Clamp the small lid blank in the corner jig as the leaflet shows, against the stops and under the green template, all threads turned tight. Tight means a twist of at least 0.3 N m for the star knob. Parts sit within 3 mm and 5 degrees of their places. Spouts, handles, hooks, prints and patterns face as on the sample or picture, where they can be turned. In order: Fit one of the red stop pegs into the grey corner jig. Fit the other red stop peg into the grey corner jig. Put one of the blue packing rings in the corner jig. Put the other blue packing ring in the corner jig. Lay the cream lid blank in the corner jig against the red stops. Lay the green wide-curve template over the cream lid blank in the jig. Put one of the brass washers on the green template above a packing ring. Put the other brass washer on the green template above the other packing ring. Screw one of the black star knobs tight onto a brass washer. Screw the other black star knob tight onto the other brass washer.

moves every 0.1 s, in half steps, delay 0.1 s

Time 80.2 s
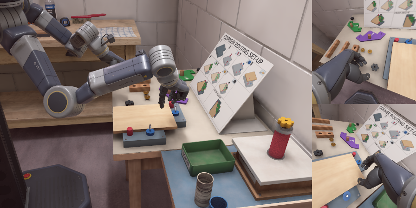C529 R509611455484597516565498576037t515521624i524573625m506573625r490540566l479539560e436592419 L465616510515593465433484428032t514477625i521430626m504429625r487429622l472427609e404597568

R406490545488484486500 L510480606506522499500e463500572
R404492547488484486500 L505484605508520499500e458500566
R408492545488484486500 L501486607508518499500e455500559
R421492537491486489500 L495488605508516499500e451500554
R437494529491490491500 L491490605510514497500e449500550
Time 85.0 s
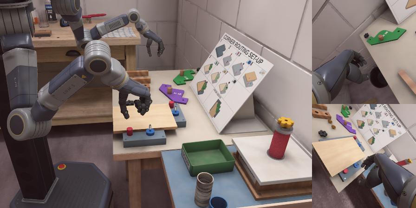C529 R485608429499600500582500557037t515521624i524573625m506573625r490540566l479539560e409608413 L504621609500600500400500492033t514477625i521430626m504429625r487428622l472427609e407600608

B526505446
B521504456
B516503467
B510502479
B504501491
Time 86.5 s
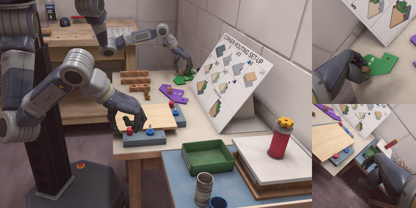C529 R481608409499600500592500538037t515521624i524573625m506573625r490540566l479539560e403608409 L537635585500600500401500513033t514477625i521430626m504429625r487428622l472427609e437606594

L498500500
hold
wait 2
L498498500500498500500t501491500i500506500m500505500r500506500l501505500
L498498500500496500500
Lt500492500i500507500m500505500r500506500l500505500
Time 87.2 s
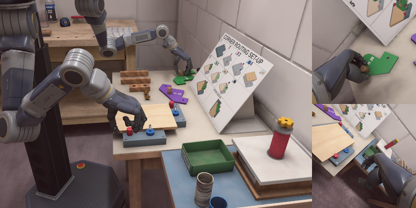C529 R481608409499600500592500538037t515521624i524573625m506573625r490540566l479539560e403608409 L537636585500600500401500512030t515475625i521431626m504430626r487430622l472428609e436606594

Lt500493500i500507500m500505500r500506500l500505500
L498498498500502500500t500496500i500507500m500505500r500506500l500505500
L498498500500504500500t500496499i500503499m500501500r500507500l500507500
L498500500t501487496i499506498m500502499l500506500
L498500500500498500500t502478492i499510496m500504498
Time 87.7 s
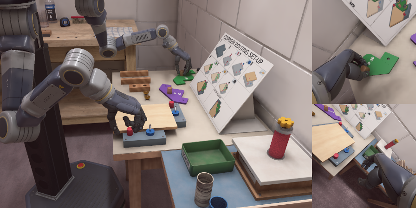C529 R481608409499600500592500538037t515521624i524573625m506573625r490540566l479539560e403608409 L536636585500600500401500513017t515469626i521438626m504436626r487441622l472438609e437606594

Lt503474490i499514495m500507497
L498498500500502500500t503476491
Lt502477491i499515495m500509497r500501500l500501500
L498498502500498500500
L498498500500498500500e500496506
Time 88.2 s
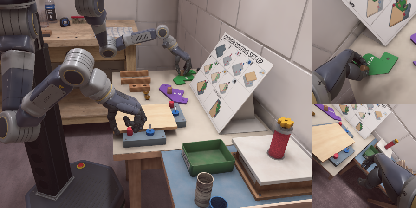C529 R481608409499600500592500538037t515521624i524573625m506573625r490540566l479539560e403608409 L536636585500600500401500513014t515466625i521438626m503436626r487443622l472441609e437606594

L498496500500502500500
L498480500
L498460500
L498434500
L498416496
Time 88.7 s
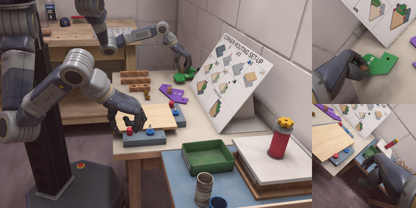C529 R481608409499600500592500538037t515521624i524573625m506573625r490540566l479539560e403608409 L536630585500600500401500513014t515465624i521438626m503435626r487444622l472442609e437604596

L494410478e527466531
L487416456500502500500e529470525
L478442428500504500500e524486507
L474472407500504500500e520502492
L472490397500504500500e520512482
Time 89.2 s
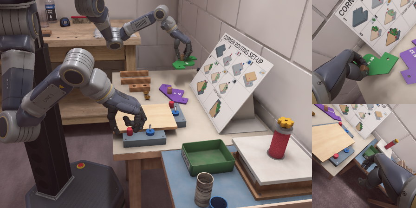C529 R481608409499600500592500538037t515521624i524573625m506573625r490540566l479539560e403608409 L534611576500600500401500514014t515465624i521438626m503435626r487444622l472442609e444598602

L470498397498504500500e524514477
L470500397498506500500e528512477
L472502397500506500500e535508475
L472502397500504500500e541506473
L470500399500504500500e545504469
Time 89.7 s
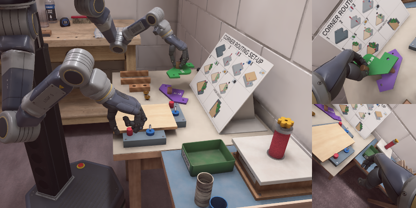C529 R481608409499600500592500538037t515521624i524573625m506573625r490540566l479539560e403608409 L526611544500600500402500519014t515465624i521438626m503435626r487444622l472442609e451601596

L470500397498506500500e551502465
L470500397498506500500m501509496e555498459
L472500399500504500500e559496453
L472500399500504500500e561494445
L470502399500504500500e561492439
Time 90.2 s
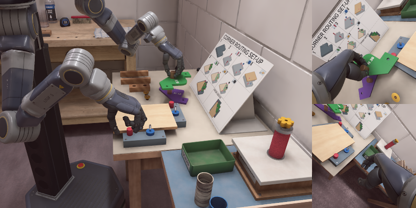C529 R481608409499600500592500538037t515521624i524573625m506573625r490540566l479539560e403608409 L518611515500600500403500523014t515465624i521438626m503435626r487444622l472442609e466601586

L470500399500506500500e557488433
L472500397e552486427
L472500397498504498500e548484421
L470500399498506498500e540484417
L470502399500506500500e534482413
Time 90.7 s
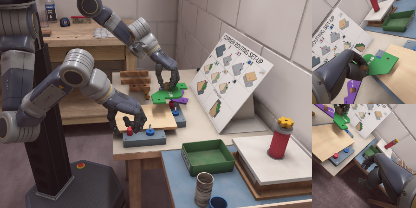C529 R481608409499600500592500538037t515521624i524573625m506573625r490540566l479539560e403608409 L511612487500600500404500528014t515465624i521438626m503435626r487444622l472442609e481597566

L472502401500504500500e526480411
L472504407498504500500e518480420
L479512432498504500500
L487518462t502478492m501510496
L494514486
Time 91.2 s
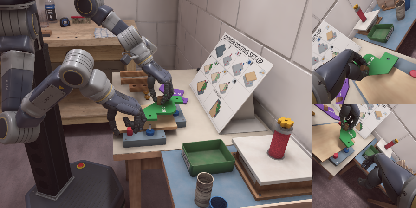C529 R481608408499600501592500538037t515521624i524573625m506573625r490540566l479539560e403608409 L504614463500600500405500531014t515465624i521438626m503435626r487444622l472442609e487593545

hold
hold
hold
L498498502
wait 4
L500498504
hold
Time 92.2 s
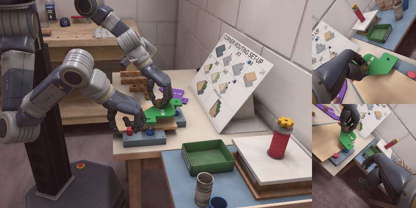C529 R481608408499600501592500538037t515521624i524573625m506573625r490540566l479539560e403608409 L504616462500600500405500531014t515465625i521438626m504436626r487444622l472442609e487593543

L500498504
hold
hold
L498510504494496496500
L496518504490494494500
L496512504492496496500
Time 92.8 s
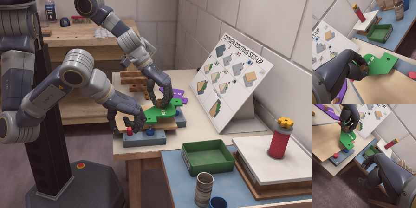C529 R481608408499600501592500538037t515521624i524573625m506573625r490540566l479539560e403608409 L504617462501600498405502530014t515465625i521438626m504436626r487444622l472442609e486594544

hold
L498500502
hold
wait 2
L498502502500498498500
L498506500502498498500
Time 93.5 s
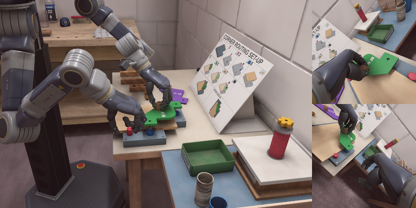C529 R481608408499600501592500538037t515521624i524573625m506573625r490540566l479539560e403608409 L504618462503600495404504528014t515465625i521438626m504436626r487444622l472442609e484596546

L496506500502498498500
L494504502500498498500
L496502502
L500502500
L502500500500502500500
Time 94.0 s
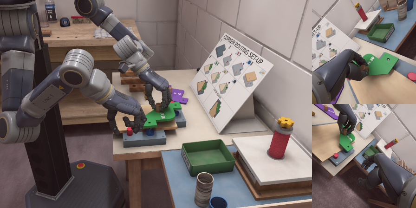C529 R481608408499600501592500538037t515521624i524573625m506573625r490540566l479539560e403608409 L503620462504600496404505526014t514465625i521438626m504435626r487444622l472442609e483597545

L502500500500504500500
L504500502
hold
L498498506
L496498506500496500500
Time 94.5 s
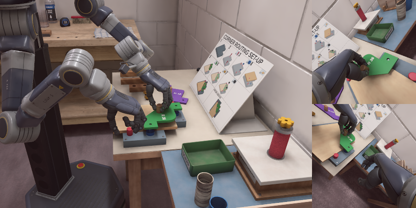C529 R481608408499600501592500538037t515521624i524573625m506573625r490540566l479539560e403608409 L504621462504600496404505528014t515466625i521438626m504436626r487444622l472442609e484597546

L494500504
L494500502
L496502500
L500504500500502500500t501479492i499516494m501510495
L500506500
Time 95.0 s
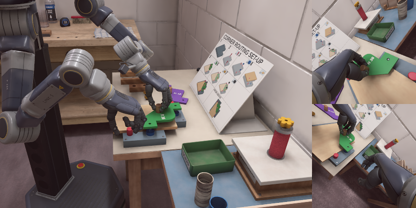C529 R481608408499600501592500538037t515521624i524573625m506573625r490540566l479539560e403608409 L503621462504600496404505526014t515465625i521438626m504436626r487444622l472442609e483598546

L500506502
hold
hold
hold
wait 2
L498490502
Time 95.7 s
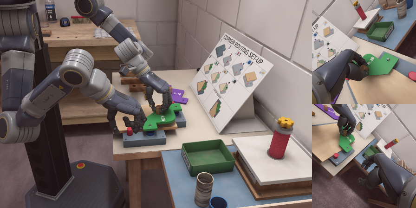C529 R481608408499600501592500538037t515521624i524573625m506573625r490540566l479539560e403608409 L504623462504600496404505527014t515466625i521439626m504436625r487444622l472442609e483598546

L498482502
L498478502
L498478502
L500484502e510490498
L500492502e506492502
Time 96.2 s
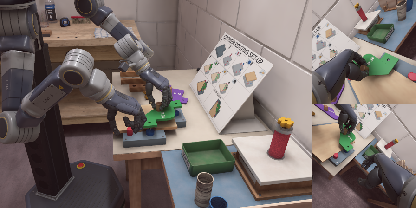C529 R481608408499600501592500538037t515521624i524573625m506573625r490540566l479539560e403608409 L504619462504600496404505527014t514466625i521439626m504436625r487444622l472442609e484597545

Lt503478492e502498502
hold
hold
hold
L500502502496496502500
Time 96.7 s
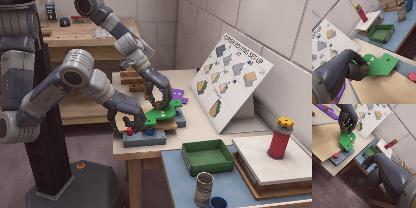C529 R481608408499600501592500538037t515521624i524573625m506573625r490540566l479539560e403608409 L504618462504600496404505527014t514466625i521439626m504436625r487444622l472442609e485596545

L500506502492492506500
L500506504494492504500
L498506504
L496506504500498500500
L494504504500498500500
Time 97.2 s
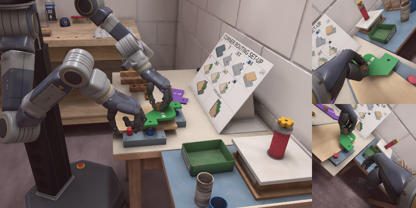C529 R481608408499600501592500538037t515521624i524573625m506573625r490540566l479539560e403608409 L504619462501600492403503523014t514466625i521439626m504436625r487444622l472442609e483597546

L496502502
L498502498500502500500
L502502498500504500500
L504500498500504500500
L504498502t504477492
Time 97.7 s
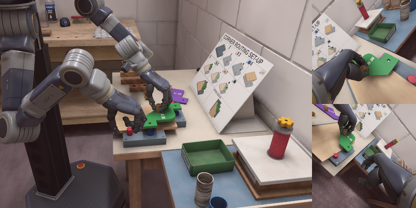C529 R481608408499600501592500538037t515521624i524573625m506573625r490540566l479539560e403608409 L504621462501600493403503523014t514466625i521439626m504436625r487444622l472442609e483598546

L502498504
L498498504
L496500506500496500500
L494500504
L492500502500496498500
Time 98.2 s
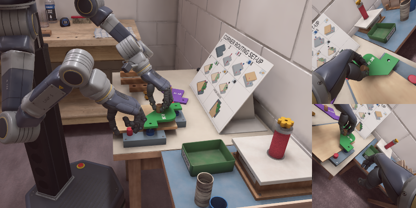C529 R481608408499600501592500538037t515521624i524573625m506573625r490540566l479539560e403608409 L504621462501600493403502523014t515466625i521439626m504436625r487444622l472442609e483598546

L496502500500500498500
L500504500
L502504502500502500500
L500504502
L498504502
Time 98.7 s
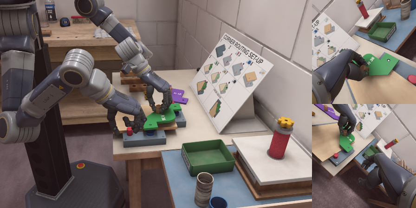C529 R481608408499600501592500538037t515521624i524573625m506573625r490540566l479539560e403608409 L504622462502600493403503523014t515466625i521439626m504436625r487444622l472442609e482599546

hold
hold
hold
hold
L500506502
L498514502
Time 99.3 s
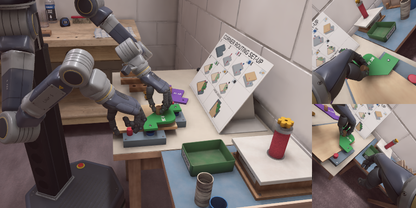C529 R481608408499600501592500538037t515521624i524573625m506573625r490540566l479539560e403608409 L504623462502600493403503523014t515466625i521439626m504436625r487444622l472442609e482599546

L498516502
L498516502e498502508
L498512502
L498512502500500502500
hold
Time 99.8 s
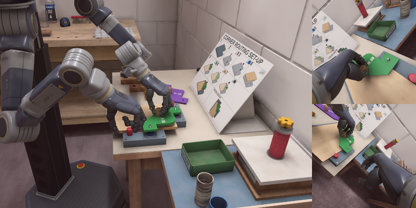C529 R480608409500600500592500538037t515521624i524573625m506573625r490540566l479539560e403608409 L504625462502600493403504523014t514466625i521439625m504436625r487444622l472442609e481599547

Lt505477491m501508497
L498510502
L500504502500498502500
L502500502500496500500
L502500504500494500500
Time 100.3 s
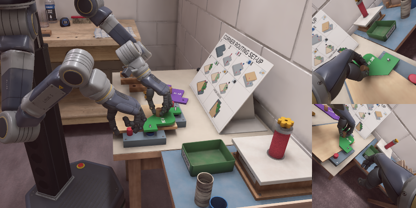C529 R481608408499600501592500538037t515521624i524573625m506573625r490540566l479539560e403608409 L504625462501600492403503522014t515466625i521439625m505436625r487444622l472442609e481599547

L498500506
L494500504
L492500502500502500500
L494500500500506500500
L494498498500510500500
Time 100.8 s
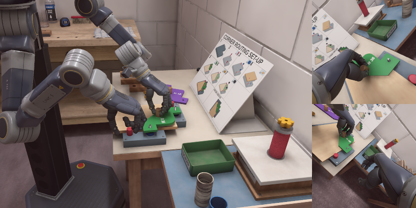C529 R481608408499600501592500538037t515521624i524573625m506573625r490540566l479539560e403608409 L504625463501600492402503521014t515466625i522439626m505436625r487444622l472442609e481600547

L496496496500508500500
L498496496500506500500
L500498496500502500500
L502498500500498500500
L504498502498496500500
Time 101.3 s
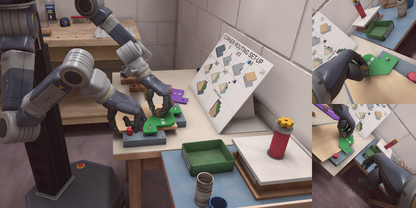C529 R481608409499600500592500538037t515521624i524573625m506573625r490540566l479539560e403608409 L504625462501600493403502526014t515466625i521439626m505436625r487444622l472442609e481599548

L504498504498494500500
L498504504
L496508502
L496506502500500498500
hold
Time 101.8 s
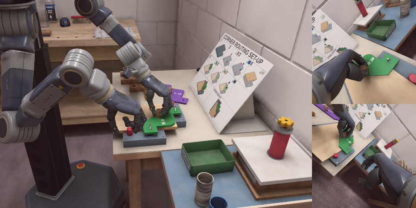C529 R481608408499600501592500538037t515521624i524573625m506573625r490540566l479539560e403608409 L504626462501600492403503523014t515466625i521439626m505436625r487444622l472442609e480600547

hold
L500500502500494500500
L504498504500490500500
L502498506500490500500
L498498508500494500500
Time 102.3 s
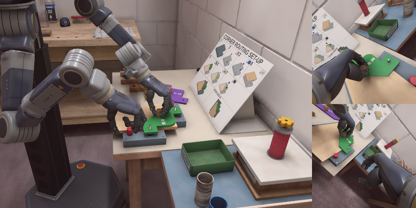C529 R481608408499600501592500538037t515521624i524573625m506573625r490540566l479539560e403608409 L504626462502600493402503519014t515466624i522439626m505436625r487444622l472442609e480600547

L494500506
L492500504500504500500
L492500502500514500500e506496512
L494500498500520500500
L496500496500516500500
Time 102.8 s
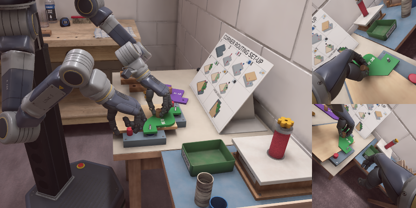C529 R481608408499600501592500538037t515521624i524573625m506573625r490540566l479539560e403608409 L504626462501600493403503523014t515466624i522439626m505435625r487444622l472442609e481600547

L498498494500510500500
L500498496500502500500
L504500500498496500500
L504500502498492500500
L502500504500490500500
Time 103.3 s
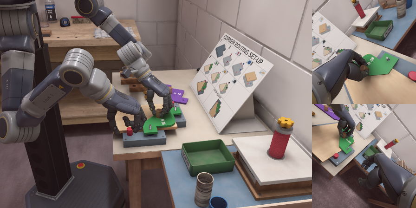C529 R480608409500600501592500538037t515521624i524573625m506573625r490540566l479539560e403608409 L504626462501600493404503527014t516466624i521439626m505436625r487444622l472442609e481600548

L498502504
L496504502
hold
hold
L500500502500492500500
L504498504500484500500
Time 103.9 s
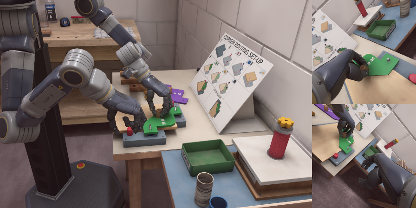C529 R481608408499600501592500538037t515521624i524573625m506573625r490540566l479539560e403608409 L504626462501600493403503523014t515466624i522439626m505436625r487444622l472442609e481600547

L504498508500484500500
L500498510500490500500
L496500508
L492500506500506500500t506477492
L490500502500520500500
